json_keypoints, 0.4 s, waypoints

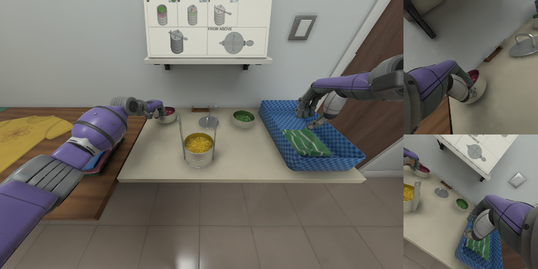R 472 -267 1042, 14 2 -99, 99 9 14, 24, tips 15 27 125, 21 66 125, 4 66 125, -13 67 122. L 759 203 846, 30 -11 -95, -89 32 -32, 0, tips 17 -40 124, 23 -53 126, 3 -50 123, -13 -52 122. Base. Head 0 42. Camera 191 0 1242, 74 0 -67, 0 -100 0
{"right": {"points": [455.3, -268.4, 1161.1, 450.3, -268.6, 1039.2, 493.7, -264.4, 1045.4], "thumb": [15.1, 27.4, 124.6], "index": [20.8, 66.4, 125.4], "middle": [3.8, 66.4, 125.3], "ring": [-12.8, 67.2, 121.7]}, "left": {"points": [723.1, 216.5, 959.3, 750.5, 206.5, 842.5, 768.3, 200.1, 848.9], "thumb": [16.6, -39.8, 123.7], "index": [22.8, -53.4, 125.5], "middle": [3.4, -50.4, 123.4], "ring": [-12.9, -52.2, 122.0]}, "base": [0.0, 0.0, 0.000], "head": [0.002, 0.734]}

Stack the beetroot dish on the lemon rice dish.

{"right": {"points": [454.9, -268.4, 1161.3, 449.8, -268.6, 1039.4, 493.5, -264.4, 1045.6], "thumb": [15.2, 26.8, 124.6], "index": [20.8, 66.7, 125.4], "middle": [3.8, 66.8, 125.2]}, "left": {"points": [680.0, 192.9, 1016.6, 711.5, 180.9, 901.0, 729.1, 174.6, 908.2], "thumb": [18.6, -72.0, 106.7], "index": [18.9, -32.5, 114.5], "middle": [4.1, -45.1, 120.4], "ring": [-12.0, -46.0, 118.9]}, "base": [0.0, -0.1, 0.000]}
